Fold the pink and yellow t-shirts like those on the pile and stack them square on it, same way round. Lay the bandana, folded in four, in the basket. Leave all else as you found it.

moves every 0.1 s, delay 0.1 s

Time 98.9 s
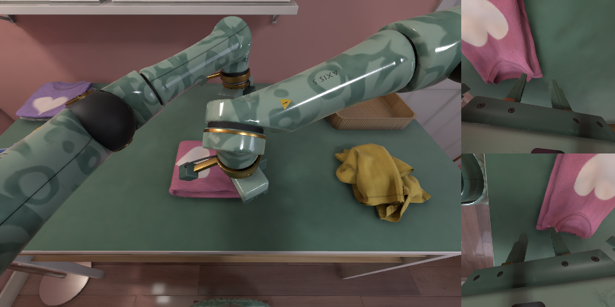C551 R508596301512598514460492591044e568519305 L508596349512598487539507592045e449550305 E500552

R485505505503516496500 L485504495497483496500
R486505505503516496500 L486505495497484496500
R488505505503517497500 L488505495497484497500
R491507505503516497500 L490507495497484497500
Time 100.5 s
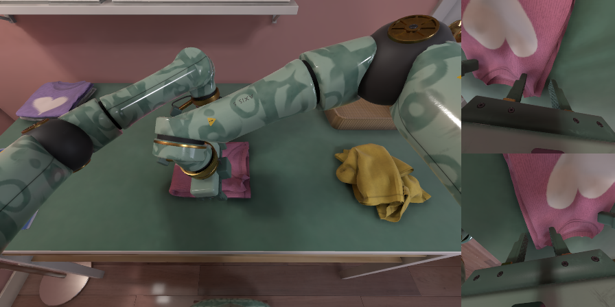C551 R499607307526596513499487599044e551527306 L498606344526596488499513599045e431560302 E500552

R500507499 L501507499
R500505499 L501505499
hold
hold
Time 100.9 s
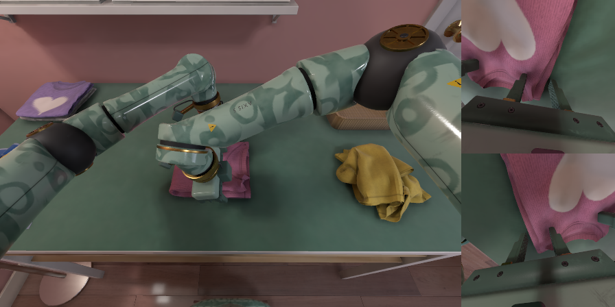C551 R499609307526596512500487599044e551529306 L499609344526596488499513599045e431562302 E500552

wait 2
R500500500 L500501499
R500501500 L500502499
R501502500 L500503499
R501502499 L501503500
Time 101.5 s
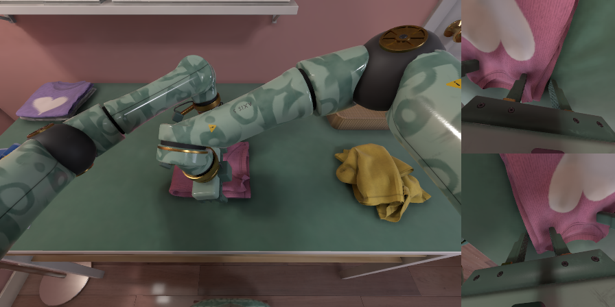C551 R499610307526596512500487599044e551529306 L499610344526596488499513599045e431562301 E500552

R501502499 L501502499
R500502500 L501502499
R500502500 L501503499
R501502500 L501503499
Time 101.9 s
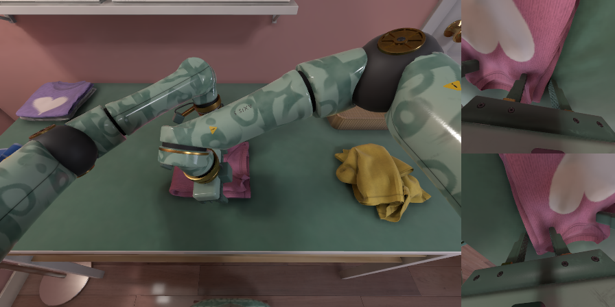C551 R499611307526596512500487599044e551530306 L499611344526596488499513599045e432563301 E500552

R501502500 L501503499
R501502500
hold
hold
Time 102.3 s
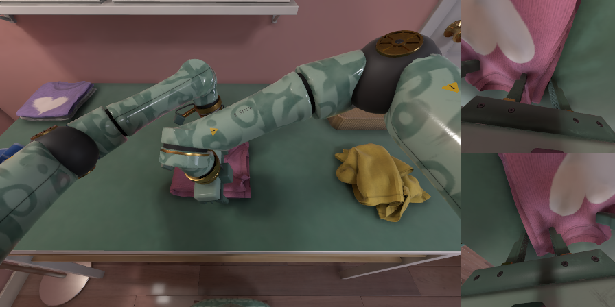C551 R499611307526596513500487599044e551530306 L499611344526596488500513599045e432563301 E500552

L501502499
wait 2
R501501500500500500493 L501502499500501500491
R501501501501500500500 L501502498499500500500
R500500503502500500487 L500502497498500500490
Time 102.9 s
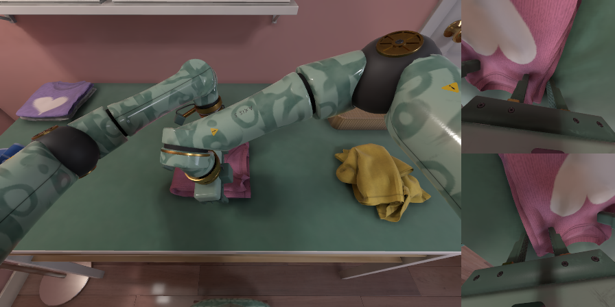C551 R500612308526596513500486599037e552530306 L500611344526596487500514599036e432563301 E500552

R500500503503500500500 L500502496497500500490
R500501504504500500490 L500502496497500500492
R500501505505500500490 L500502495496500500500
R500501504505500500492 L499502495495500500492
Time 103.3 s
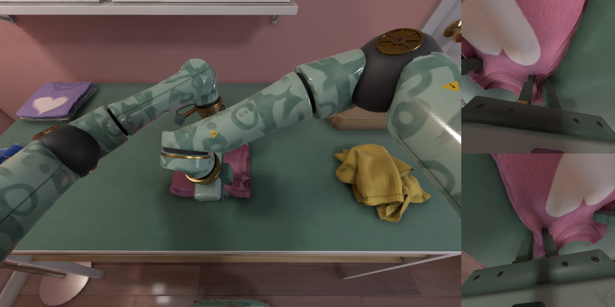C551 R499612309526595519500481598019e551529306 L500611342526595482500519598019e433563302 E500552

R501501505507500500500 L500502495493500500500
R501501505508500500493 L500502495492500500494
R500500504506500500494 L500501496494500500494
R500501502 L500502497
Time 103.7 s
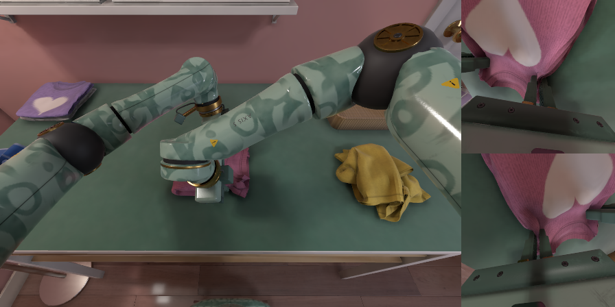C551 R500611311526592528500471596007e549528305 L500611340526592473500528596007e436562302 E500552

R500501502
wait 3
L500503498
R500502501
L500502499
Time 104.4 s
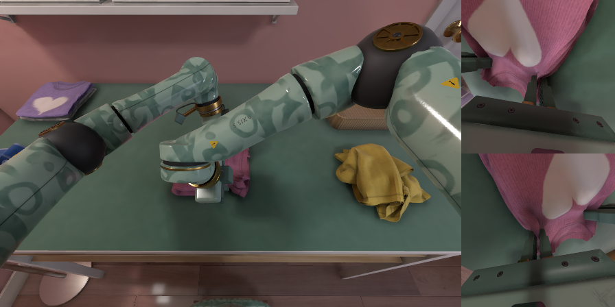C551 R500611311526592528500471596007e549528305 L500611340526592472500529596007e435562302 E500552

hold
hold
R500495501 L501496499
R501487501 L501488499
R501477500499500501500 L501477500500499501500
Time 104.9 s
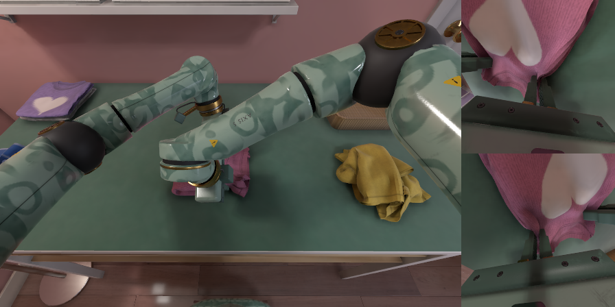C551 R500608311526592528500471596007e550526305 L500608340526592472500529596007e435560302 E500552

R502470499499499501500 L501470501
R504470501500495499500 L501470503501495499500
R506474503500491498500 L500474504501490498500
R508474505500489498500 L498474505500488498500
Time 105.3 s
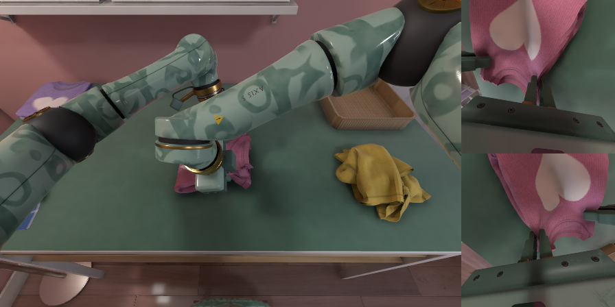C551 R501597312524592529493472596007e554517304 L500597341529593476493528596007e433554304 E500552

R510472507500489498500 L498472506500488498500
R512472509501489498500 L497472507500488498500
R511474510501489498500 L495473509500487498500
R508479511500489497500 L495478509500487498500
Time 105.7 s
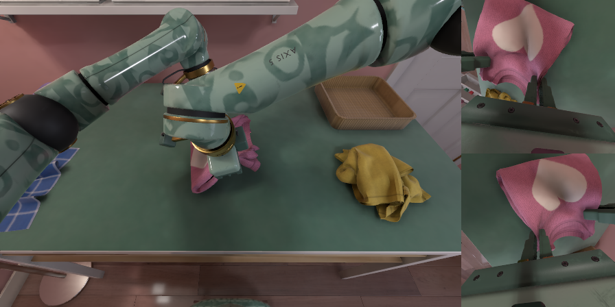C551 R506584317521592534474472592007e561508302 L498584345536592483473528592007e428548304 E500552

R506484511500489497500 L496484509501488498500
R504487512501489498500 L495488509501488498500
R503489513502489498500 L494489509501487498500
R503491515502489498500 L493491510501487498500
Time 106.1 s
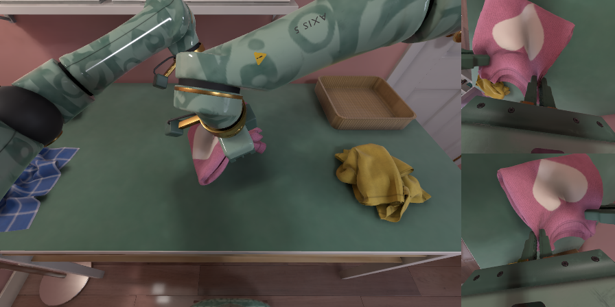C551 R508579321518591538460471587007e565503300 L496579349540591490459528587007e424546304 E500552

R502491517501489498500 L492491511502488498500
R502491518501489498500 L491491512502488499500
R502492519502489498500 L490492512501487498500
R502492520502489498500 L490493512501487498500
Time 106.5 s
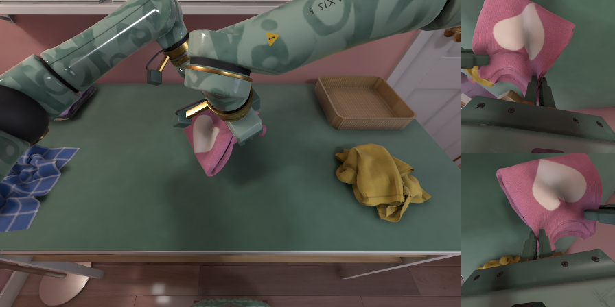C551 R509576329514589543445471578007e568501299 L492576354544590500444527578007e420545303 E500552

R501493520501489498500 L490493512501488498500
R501494520501488498500 L489494512502488498500
R501495520502488498500 L489495512502487499500
R500496520502489498500 L490497510501487499500
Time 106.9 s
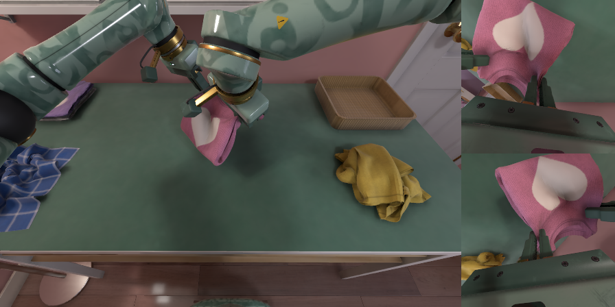C551 R509574339509588546431472567007e571501298 L488574359545589510431527567007e416544302 E500552

R499498519502489499500 L490498509501488499500
R498499519502489499500 L489499509502488499500
R497499519502488499500 L489499509502487499500
R496499519502488499500 L488499509502487499500
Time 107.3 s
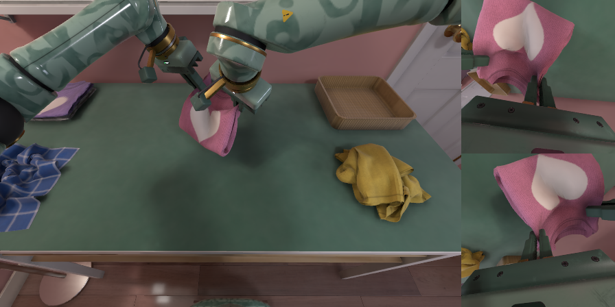C551 R508573347503587549421472554007e573503299 L483573364544588520420527554007e413544300 E500552

R496499519501488499500 L489499509502488499500
R495499519501488500500 L488499508502487499500
R493498519502488500500 L488499508501487499500
R492498519502489499500 L488499508501487500500
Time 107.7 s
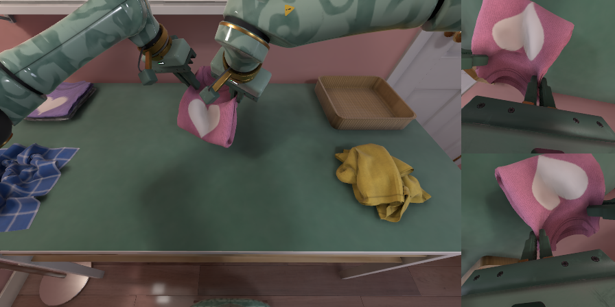C551 R506573356494586551412472539007e573507300 L478573368540587530412528538007e409544299 E500552

R492499518502489499500 L487499507502487500500
R492499519502488500500 L488499506502488499500
R491499518502488500500 L488500506502488499500
R493500515502491499500 L490500505501490500500
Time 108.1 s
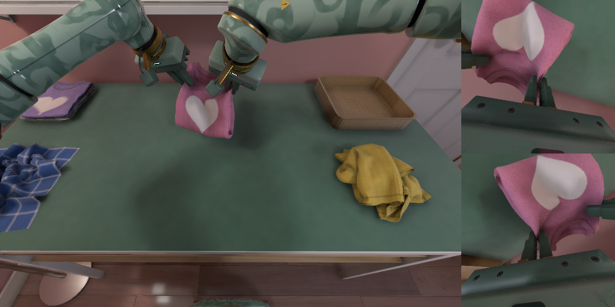C551 R502573364487585551407472522007e572510302 L473573371534585539406527522007e406544297 E500552

R495499510501494500500 L493499503501493500500
R497499505501496500500
L499499500500499500500
hold
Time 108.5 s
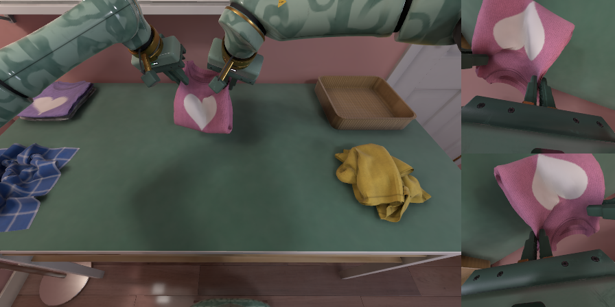C551 R501573367484585551405472516007e571512303 L471573372532585542405527516007e406543297 E500552

hold
hold
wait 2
Le502508500
Le507520501
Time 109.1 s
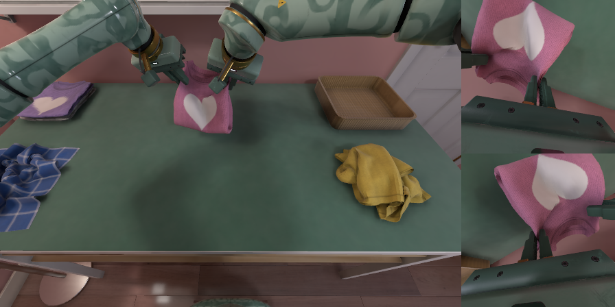C551 R501573367484584551405472516007e571512303 L471573372532585542405527517007e406544297 E500552

Le512527501
Le515529501
L500500499500499500500e518529501
Le521528501
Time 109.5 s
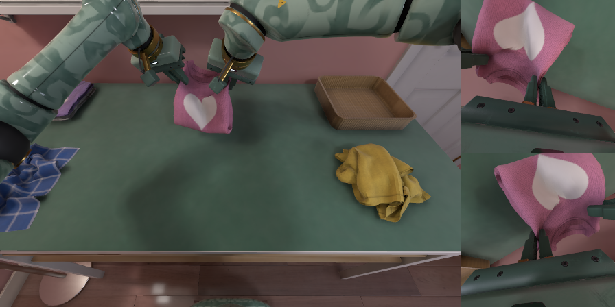C551 R501573367484584551405472516007e571512303 L471573372532585541405528516007e412557298 E500552

Le524526500
Le527525500
Le529523500
Le532520500
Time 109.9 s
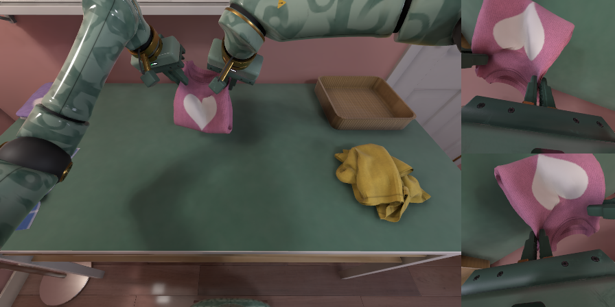C551 R501573367484584551405472516007e571512303 L471573372532585541405528516007e423567297 E500552

Le526514500
hold
hold
hold
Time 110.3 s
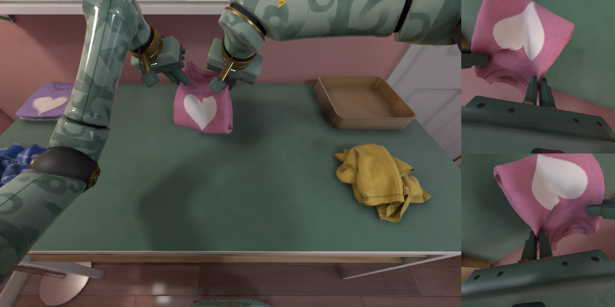C551 R501573367484584551405472516007e571512303 L471573372532585542405528516007e430571297 E500552

hold
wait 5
B501505501
B503513503
B505522506
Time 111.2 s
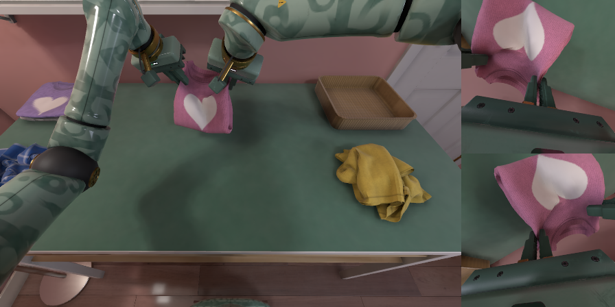C551 R501573367483584551405472516007e569512303 L471573372532585542405527516007e427571298 E500552

L497500500 B506531509
B508539510
B510546512
B511553514
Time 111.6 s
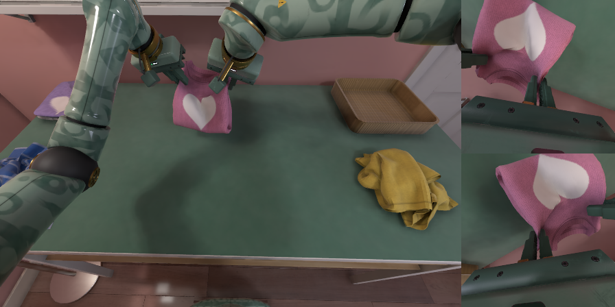C551 R501573367483584551405472516007e570512303 L471573372532585542405527516007e429571297 E500552

B512559515
B513564517
B513566518
B513568518
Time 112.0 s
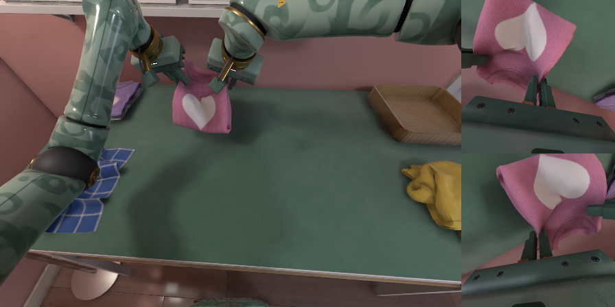C551 R501573367484584551405472516007e567512304 L471573372532585542405528516007e425571297 E500552

B514569518
B514569518
B513567518
B513564517
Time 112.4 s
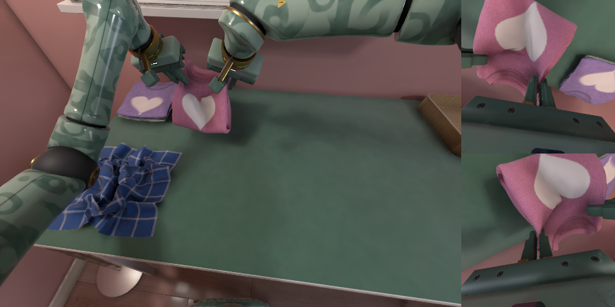C552 R501573367484585551405472516007e567512304 L471573372532585542405528516007e425571297 E500552

B512559515
B511554514
B510548513
B509541511
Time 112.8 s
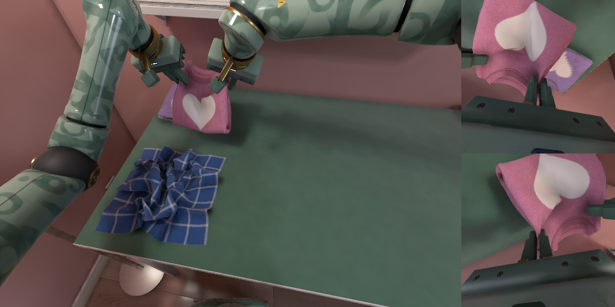C551 R501573367484585551405472516007e571512303 L471573372532585542405528516007e430571297 E500552

B507533508
B505524506
B503515504
hold
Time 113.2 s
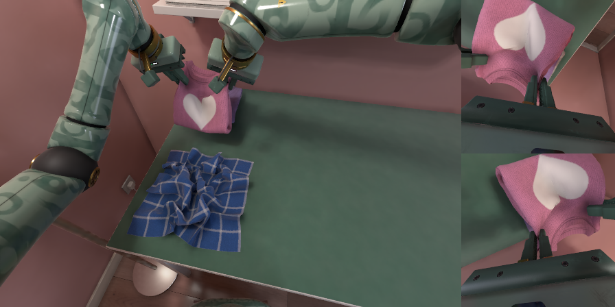C551 R501573367484585551405472516007e571512303 L471573372532585542405528516007e429571297 E500552

hold
hold
hold
hold
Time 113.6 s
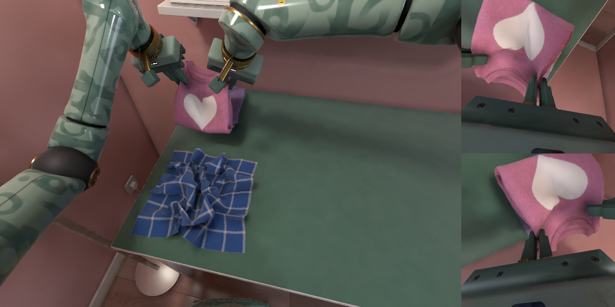C551 R501573367484584551405472516007e571512303 L471573372532585542405528516007e429571297 E500552

hold
hold
hold
hold
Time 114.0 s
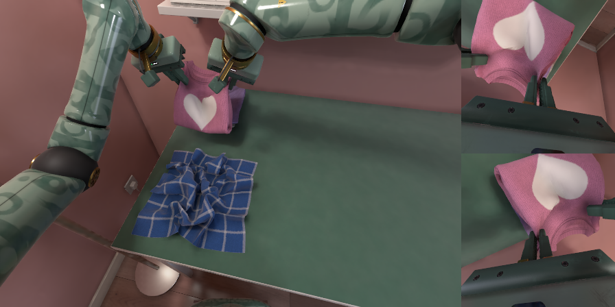C551 R501573367484584551405472516007e571512303 L471573372532585542405528516007e429571297 E500552

hold
L500499500
R501499502502501500500 L501499503502500500500
R501499506504502499500 L502499507504499499500
R502499510506503499500 L502499511507498499500
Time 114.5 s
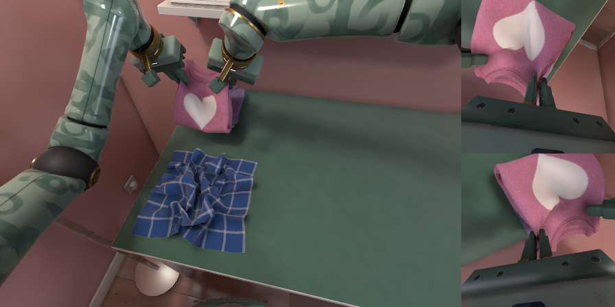C551 R501573368485583554405472516007e570512303 L471573374532584544405528516007e430571297 E500552

R503500513508503498500 L503499514509498499500
R503501513509504498500 L504499515510499498500
R503501513509504498500 L504500515510499498500
R503502513509503498500 L503501514509498498500
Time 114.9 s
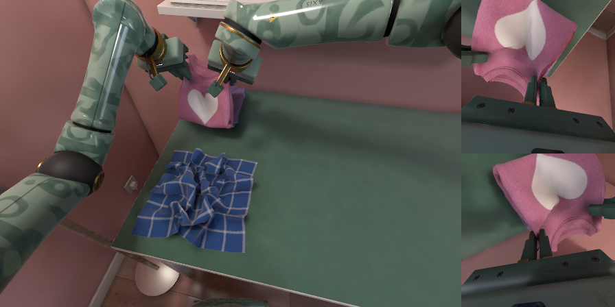C551 R502574374490576564406473518007e568512303 L473573380533576555406528518007e431574296 E500552

R504503514508503499500 L503502514508498499500
R504505514507502499500 L504505514507498499500
R503507514506501499500 L504508514506498499500
R503509513504501499500 L503509514504499499500
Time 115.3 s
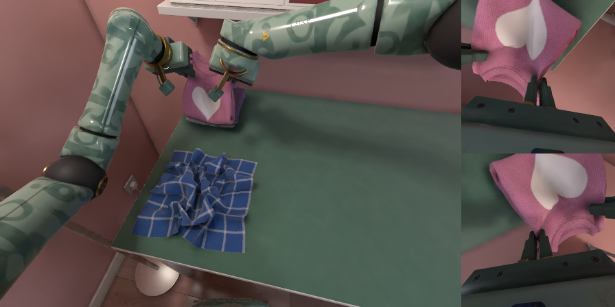C551 R504576381494570572406472518007e565515304 L474576387533570564406527519007e432576295 E500552

R504508513503501499500 L503508513503499499500
R503509513 L503508513
R503509513 L503509512
R503510512 L502510512
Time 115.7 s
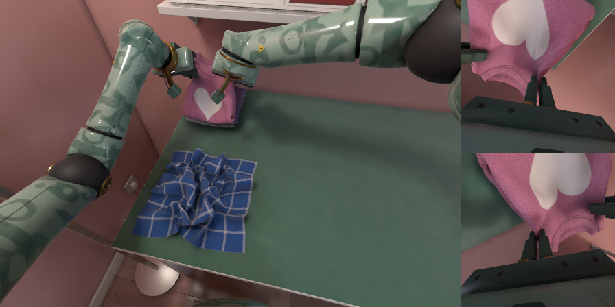C551 R505581387495568573406473519007e563520305 L476580393533568565406528519007e434575296 E500552

R503510512 L502511512
R502512511499500501500 L502511511500500500500
R502512510 L502511510499500500500
R502512509499499500500 L502512510498500501500
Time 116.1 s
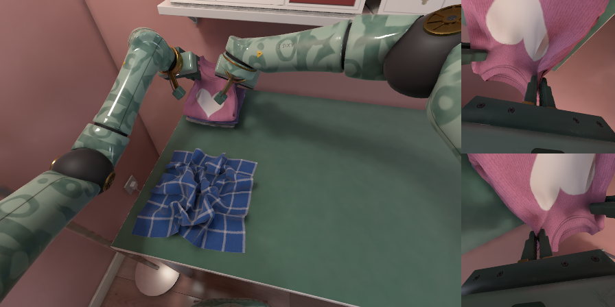C551 R506586392494569572406472519007e561526306 L477585398533569565406528519007e437572298 E500552

R502512509498499500500 L502512509
R502513509 L502513508498501500500
R502514508498499501500 L501514507498501500500
R502514507498499501500 L501513507498500500500
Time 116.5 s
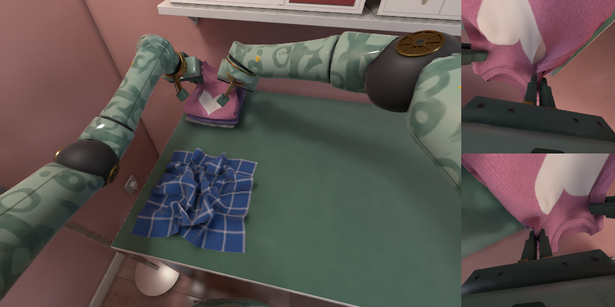C551 R507592396493571570406472519007e558532307 L477591402533571562406528519007e440568300 E500552

R502515506498500500500 L501515506498500501500
R501515505498500500500 L501515505
R500515504 L501515505499500500500
R501512503499499500500 L501512503498500500500
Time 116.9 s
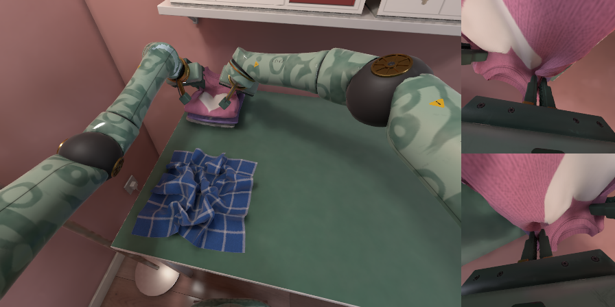C551 R507598399493573568406473519007e555538307 L478598404533573560406528519007e443565301 E500552

R501510502 L501509501
L500507501
R501505501499500500500
R501505501 L500505501499500501500
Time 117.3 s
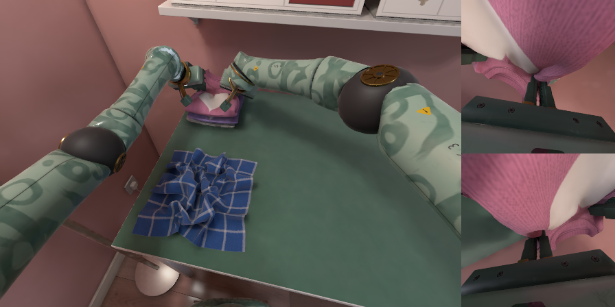C551 R507600400492573568406472518007e554540307 L478600405533573560406528519007e444564302 E500552

hold
hold
hold
R501503500 L499503501
R501501500 L499501500
